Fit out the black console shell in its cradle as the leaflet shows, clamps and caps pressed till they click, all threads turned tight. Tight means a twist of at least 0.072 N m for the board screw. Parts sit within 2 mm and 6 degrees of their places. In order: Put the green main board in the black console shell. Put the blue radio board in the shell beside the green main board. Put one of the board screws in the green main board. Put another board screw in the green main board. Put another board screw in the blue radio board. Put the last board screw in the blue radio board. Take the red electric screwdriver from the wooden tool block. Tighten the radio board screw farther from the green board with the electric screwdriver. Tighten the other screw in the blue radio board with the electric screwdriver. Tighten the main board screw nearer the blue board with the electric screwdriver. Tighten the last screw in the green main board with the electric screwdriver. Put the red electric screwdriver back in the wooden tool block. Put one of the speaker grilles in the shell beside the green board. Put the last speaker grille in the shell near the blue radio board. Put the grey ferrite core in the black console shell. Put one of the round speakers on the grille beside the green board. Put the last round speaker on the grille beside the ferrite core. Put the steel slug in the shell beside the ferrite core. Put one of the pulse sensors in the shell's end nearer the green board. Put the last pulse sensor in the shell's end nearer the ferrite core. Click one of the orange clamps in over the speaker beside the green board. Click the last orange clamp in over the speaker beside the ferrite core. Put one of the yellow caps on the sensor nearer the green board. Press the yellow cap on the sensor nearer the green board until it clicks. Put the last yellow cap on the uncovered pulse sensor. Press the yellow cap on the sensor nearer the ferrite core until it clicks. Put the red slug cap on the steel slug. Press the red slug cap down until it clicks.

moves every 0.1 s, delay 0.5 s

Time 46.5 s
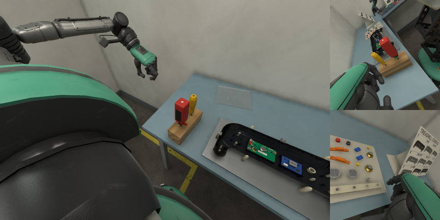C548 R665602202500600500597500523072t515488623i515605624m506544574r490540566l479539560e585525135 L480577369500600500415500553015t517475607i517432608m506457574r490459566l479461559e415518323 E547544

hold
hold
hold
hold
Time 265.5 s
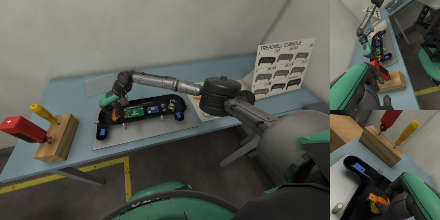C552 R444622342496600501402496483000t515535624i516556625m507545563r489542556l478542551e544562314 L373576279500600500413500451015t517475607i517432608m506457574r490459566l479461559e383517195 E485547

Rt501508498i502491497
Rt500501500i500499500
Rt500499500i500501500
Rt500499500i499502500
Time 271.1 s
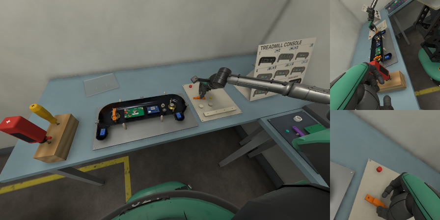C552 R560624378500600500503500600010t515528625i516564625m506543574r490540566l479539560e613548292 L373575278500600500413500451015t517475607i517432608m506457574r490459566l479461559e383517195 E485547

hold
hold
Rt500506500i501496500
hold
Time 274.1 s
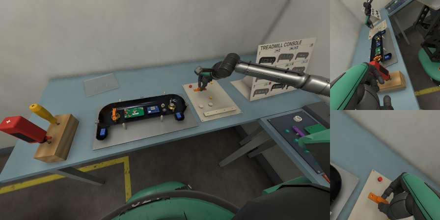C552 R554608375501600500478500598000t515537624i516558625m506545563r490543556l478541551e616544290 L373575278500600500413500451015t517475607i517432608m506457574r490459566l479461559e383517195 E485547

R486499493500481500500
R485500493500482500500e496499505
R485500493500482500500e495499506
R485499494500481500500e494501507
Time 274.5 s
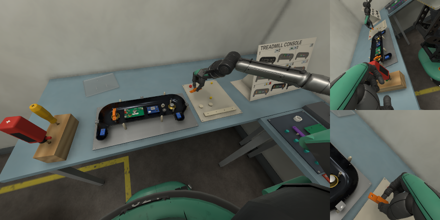C552 R548607373501600500455500589000t515537624i516558625m506545563r490543556l478541551e616544290 L373575278500600500413500451015t517475607i517432608m506457574r490459566l479461559e383517195 E485547

R485500493500481501500e494503507
R485500493500482501500
R486500494500482500500
R485500493500481500500
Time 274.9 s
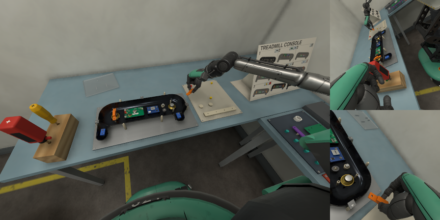C552 R541608369501600500430501571000t515537624i516558625m506545563r490543556l478541551e614544293 L373576278500600500413500451015t517475607i517432608m506457574r490459566l479461559e383517195 E485547

R485500493500481500500
R485499493500482500500
R485499493500482500500
R485500493499482500500
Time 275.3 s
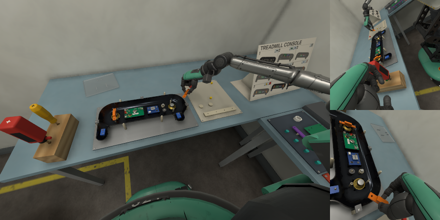C552 R535607367500600500414500552000t515537624i516558625m506545563r490543556l478541551e612545295 L373576278500600500413500451015t517475607i517432608m506457574r490459566l479461559e383517195 E485547

R486500494499482500500
R486500494500481500500
R485504493500481500500
R485509493500482500500e483504511
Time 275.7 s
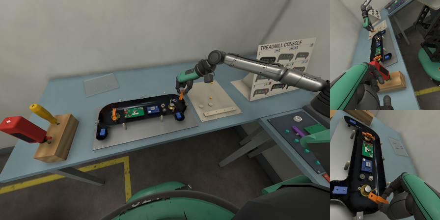C552 R527607363500600501403500522000t515537624i516558625m506545563r490543556l478541551e606548300 L373575278500600500413500451015t517475607i517432608m506457574r490459566l479461559e383517195 E485547

R488516495500486500500
R494521497500493500500
R499519498500498500500
R501509499
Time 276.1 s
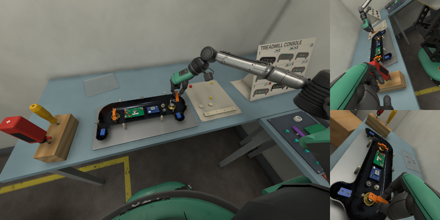C552 R522607361500600500400500498000t515537624i516558625m506545563r490543556l478541551e601550304 L373576278500600500413500451015t517475607i517432608m506457574r490459566l479461559e383517195 E485547

R500502500
hold
hold
R501501501500501501500
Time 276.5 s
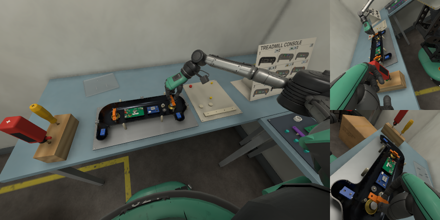C552 R517614359500600500403500477000t515537624i516558625m506545563r490543556l478541551e595553307 L373576278500600500413500451015t517475607i517432608m506457574r490459566l479461559e383517195 E485547

R502502501499502503500
R502503501499502503500
R501504501
R501506500
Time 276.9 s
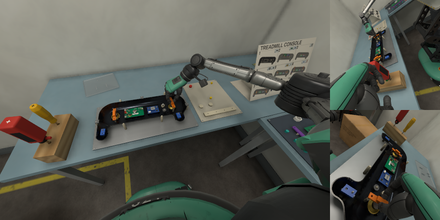C552 R517616359500600500403500477000t515537624i516558625m506545563r490543556l478541551e595554307 L373575278500600500413500451015t517475607i517432608m506457574r490459566l479461559e383517195 E485547

R500508499
hold
hold
Rt503519493
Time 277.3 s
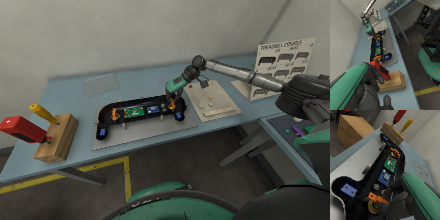C552 R517618359497600499402497480000t515537624i516558625m506545563r490543556l478541551e595555306 L373575278500600500413500451015t517475607i517432608m506457574r490459566l479461559e383517195 E485547

R500500500
hold
R500503500
R500506500
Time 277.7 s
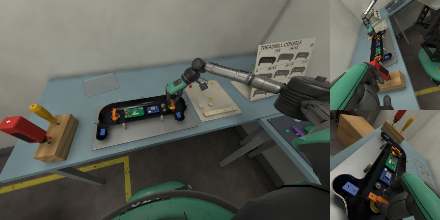C552 R517620359497600499402497480000t515537624i516558625m506545563r490543556l478541551e595556306 L373575278500600500413500451015t517475607i517432608m506457574r490459566l479461559e383517195 E485547

R500507500
R500510500
R501512500
R501514500499500500500
hold
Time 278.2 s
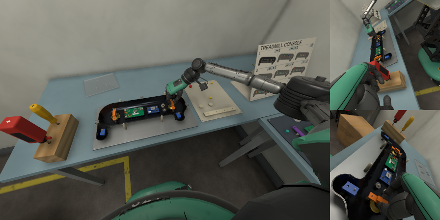C552 R517621359497600500402497479000t515537624i516558625m506545563r490543556l478541551e595556306 L373575278500600500413500451015t517475607i517432608m506457574r490459566l479461559e383517195 E485547

hold
R501508500
R501504499
R500501500
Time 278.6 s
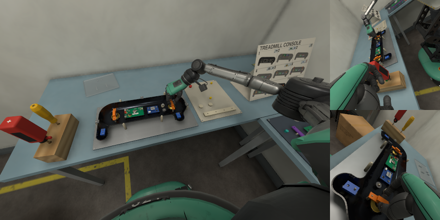C551 R517621360496600500402496479000t516537624i516558625m506545563r490543556l478541551e594557307 L373575279500600500413500451015t517475607i517432608m506457574r490459566l479461559e383517196 E485547

R500498500
R500497500
R500497500
R500497500
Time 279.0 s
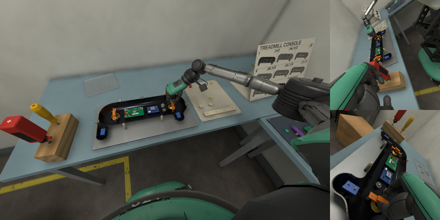C551 R517621360496600500402496480000t516537624i516558625m506545563r490543556l478541551e594557307 L373576279500600500413500451015t517475607i517432608m506457574r490459566l479461559e383517196 E485547

hold
hold
Rt501510497i502491497
Rt500499500i500499500
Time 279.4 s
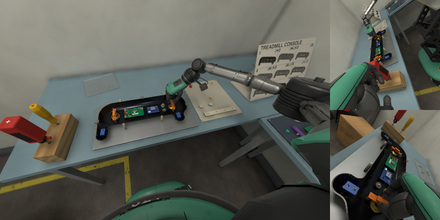C552 R517621359497600499402496479000t516537624i516558625m506545563r490543556l478541551e595556306 L373575278500600500413500451015t517475607i517432608m506457574r490459566l479461559e383517195 E485547

Ri500501500
Rt500499500i499501500
Rt500499500i499502500
Rt500498500i499503500
Rt500496499i499504499
Rt500496500i500502500m500500502r500499501l500499501
Rt500497500m500500504r500499502l500499504
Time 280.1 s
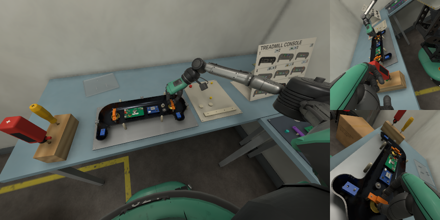C552 R517620359496600499402496480003t515535625i516560626m506545563r490543556l478541551e595556306 L373575278500600500413500451015t517475607i517432608m506457574r490459566l479461559e383517195 E485547

Rm500499504r500498506l500499503
R500499500m500499507r500499504l501498504
R500498500m500500505r500499507l501498503
R500496500m500501504r500499505l501499503
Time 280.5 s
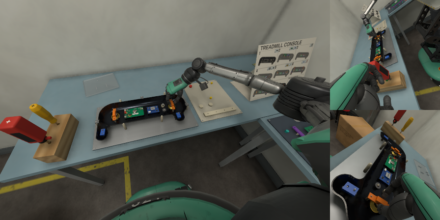C552 R517620359496600499402496480008t515532624i515564625m506545563r490543556l478541551e595556306 L373575278500600500413500451015t517475607i517432608m506457574r490459566l479461559e383517195 E485547

R500494499m500500502
R500488499m500500502r500500502l501500502e503492501
R500478500
R501474500m500500502
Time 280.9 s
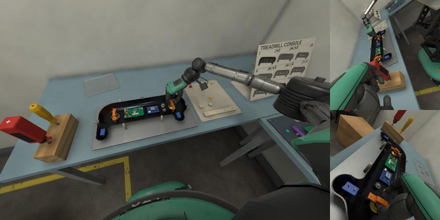C552 R517620359496600499402496480008t515530625i515564626m507543569r490541561l478539556e595556306 L373575278500600500413500451015t517475607i517432608m506457574r490459566l479461559e383517195 E485547

R501476500
R500484500
R500493500
hold
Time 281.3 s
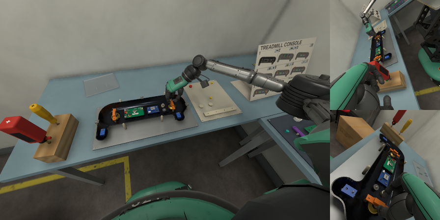C552 R517616359496600499402496479008t515530625i515564626m507544572r490540566l479539558e595554306 L373575278500600500413500451015t517475607i517432608m506457574r490459566l479461559e383517195 E485547

hold
hold
Rt500496501i500506501m499500505
Rt499483502i501519502m499504521
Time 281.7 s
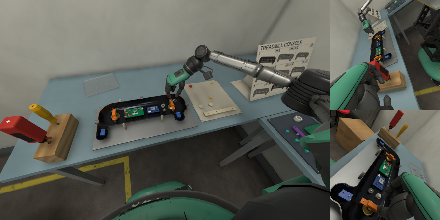C552 R518607359496600499402496480008t515530625i515563626m507544574r490541566l479538559e597551306 L373575278500600500413500451015t517475607i517432608m506457574r490459566l479461559e383517195 E485547

Rt500468501i504532501m497525543
Rt500464498i506534498m499548545
Rt501473496i506524496m500557529
Ri505512497m503537509
Rm502520500
hold
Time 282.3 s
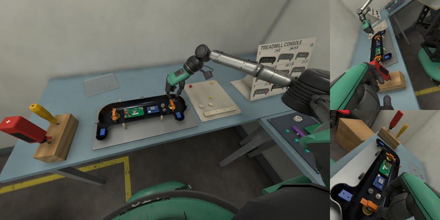C552 R518607359496600499402496480016t515525626i516570627m506543581r490541566l479538559e597551306 L373575278500600500413500451015t517475607i517432608m506457574r490459566l479461559e383517195 E485547

hold
hold
hold
R510500503500503500500t500506502i500498501m500498500
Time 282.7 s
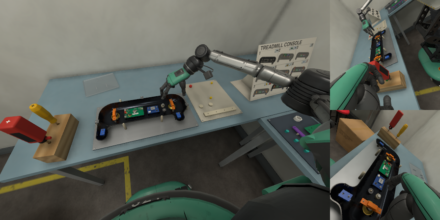C552 R518607359496600499402496480096t515490624i522603625m505599626r490541566l479538559e597551306 L373575278500600500413500451015t517475607i517432608m506457574r490459566l479461559e383517195 E485547

R520500506500505500500t500512501i500493501m500493500
R526500508500506499500t500516501i500488501m500488500
R527500508500506499500i500488500m500488500
R529500509500507499500t500510500i500489500m500488500
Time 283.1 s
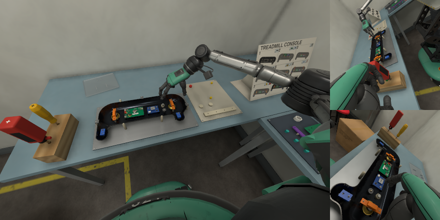C552 R518607359496600499402496480096t515488623i524606624m506606625r490541566l479538559e597551306 L373575278500600500413500451015t517475607i517432608m506457574r490459566l479461559e383517195 E485547

R531500510500507500500t499511500i500488500m500488500e512493492
R532499511500507500500t500514500i500488500m500488500
R533499511500507499500t500512500i500488500m500488500
R533501510500508499500t500510500i500488500m500488500
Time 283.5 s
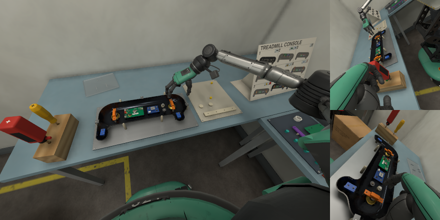C552 R526607362497600499401497487080t516502625i523596626m506597625r490541566l479538559e601550304 L373575278500600500413500451015t517475607i517432608m506457574r490459566l479461559e383517195 E485547

R533500511500508499500t500509500i500488500m500488500
R532500511500507499500t500499500i500499500m500498500
R532500510500507499500t500505499i500497499m500497499r500500499l500501500
R532500510500507499500t500501500i500497500m500497500r500499500l500501501
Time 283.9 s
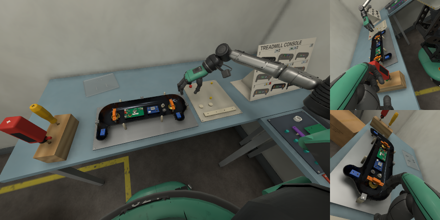C552 R540607366497600500400497497052t515515625i523581625m506582625r490541566l479538559e606548300 L373576278500600500413500451015t517475607i517432608m506457574r490459566l479461559e383517195 E485547

R532500510500508499500t500504500m500495500
R531501510500508499500t500503500i500496500m500496500
R530503510500507499500t500507499r500500499l500500499
R526511508500506499500t500501500r500501500l500499500
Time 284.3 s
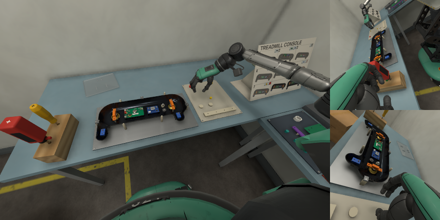C552 R554607371499600500400499509034t515522625i523572626m506572625r490541566l479538559e610547297 L373576278500600500413500451015t517475607i517432608m506457574r490459566l479461559e383517195 E485547

R521518507501505500500t500504499i500497499m500498499r500501499l500500499
R515519505501503500500t500498500i500500501m500499500r500500501l501500500e498502502
R510518503500502499500i500501500
R505517502m500501501
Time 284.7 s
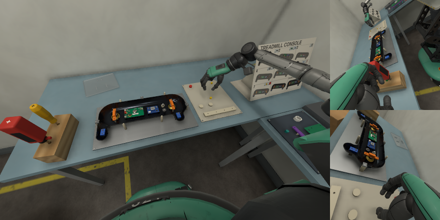C552 R568608375500600500402500520026t515526624i523567625m506567625r490540566l479539560e612547294 L373576278500600500413500451015t517475607i517432608m506457574r490459566l479461559e383517195 E485547

R501516500
R500509500
hold
hold
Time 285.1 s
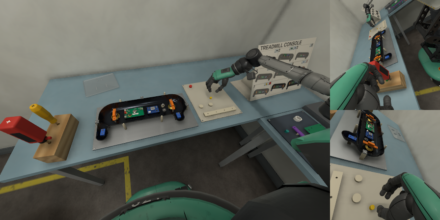C552 R576615378500600500404500526022t515529624i524565625m506566625r490540566l479539559e611548294 L373576278500600500413500451015t517475607i517432608m506457574r490459566l479461559e383517195 E485547

hold
R500505500
R500510500
R500512499500500501500
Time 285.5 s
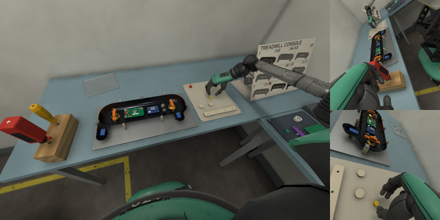C552 R577620378501600500404501527024t515527624i524567625m506566625r490540566l479539559e610550295 L373576278500600500413500451015t517475607i517432608m506457574r490459566l479461559e383517195 E485547

R500512499
R500511499
R500509499500501500500
R500506500
hold
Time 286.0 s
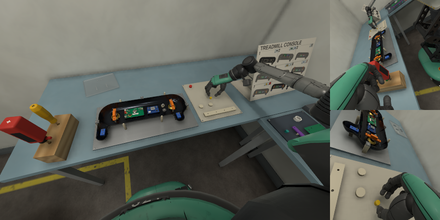C552 R577623378501600500404500527024t515527624i524567625m506567625r490540566l479539559e609551296 L373576278500600500413500451015t517475607i517432608m506457574r490459566l479461559e383517195 E485547

hold
hold
Rt500504501i500497501m500495500
hold
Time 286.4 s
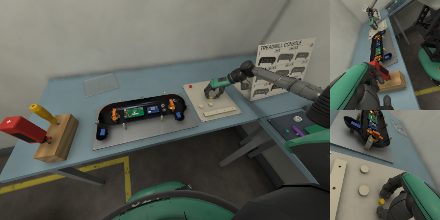C552 R577628378500600500404500528024t515527624i524567625m506567625r490540566l479539559e608553296 L373576278500600500413500451015t517475607i517432608m506457574r490459566l479461559e383517195 E485547

Rt500504500i500496500m500495500
Rt500506500i500494500m500495500
Rt500506500i500494500m500495500
Ri500494500m500495500
Rt500505500i500493500m500494500
Rt500501500i500497500m500494500
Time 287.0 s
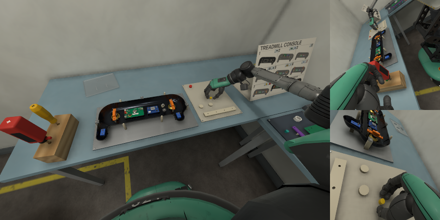C552 R577628378500600500404500528018t515530625i524564626m506562625r490540566l479539559e608553296 L373576278500600500413500451015t517475607i517432608m506457574r490459566l479461559e383517195 E485547

Rt500505499i500497499m500499499r500500499
Rt501509497i499497498m500499498r500500497l500500498
Rt501508497i499498498
Rt501506498i499498499r500500497l500500497
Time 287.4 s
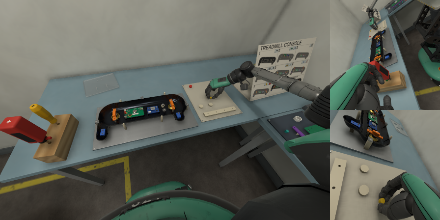C552 R577628378500600500404500528007t515535625i524558626m506557626r490540566l479539559e608553296 L373576278500600500413500451015t517475607i517432608m506457574r490459566l479461559e383517195 E485547

R500498500i499497499r500500497
R500496500t500504499r500501498l500501498
R500494500i499496499r500501498
R500493500
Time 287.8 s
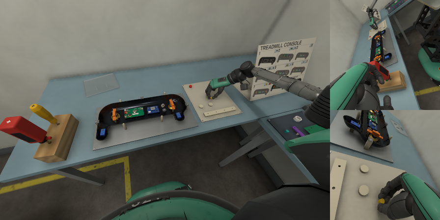C552 R577628378500600500404500528006t515536625i524557626m506556626r490540565l479539559e608553296 L373576278500600500413500451015t517475607i517432608m506457574r490459566l479461559e383517195 E485547

R500485500
R500471499
R494462496t500505498r500501499l500500499
R482460492
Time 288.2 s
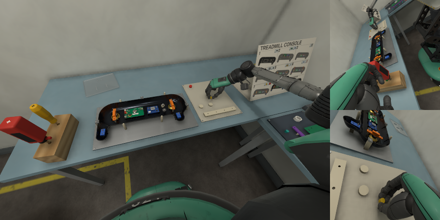C552 R577627378500600500404500528005t515536625i524558626m506556625r490540562l479540556e609553296 L373576278500600500413500451015t517475607i517432608m506457574r490459566l479461559e383517195 E485547

R468469486t501506498
R457484481e507490494
R451495479
R449499478r500500499
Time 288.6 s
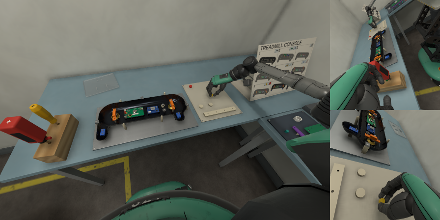C552 R577620378500600500404500528006t515536625i524557626m506556625r490541561l478540555e610550295 L373576278500600500413500451015t517475607i517432608m506457574r490459566l479461559e383517195 E485547

R449500478
R450500478l501500499
R450499478
R449499478
